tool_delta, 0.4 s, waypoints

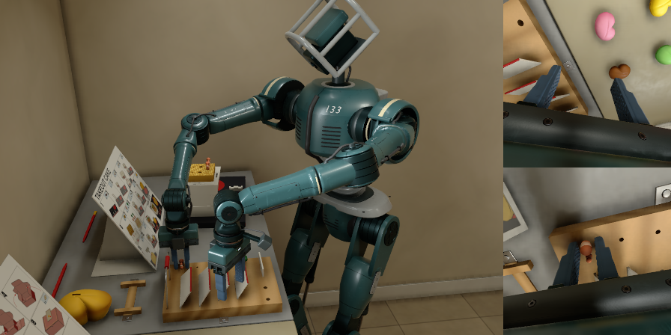R -222 792 1183, 1 100 0, 99 -1 11, 21. L -63 685 930, 0 100 0, -50 0 -87, 68. Base. Camera 836, -1 38 92, 100 2 0

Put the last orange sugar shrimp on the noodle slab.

R500500500501500501497 L500500500 B500500500
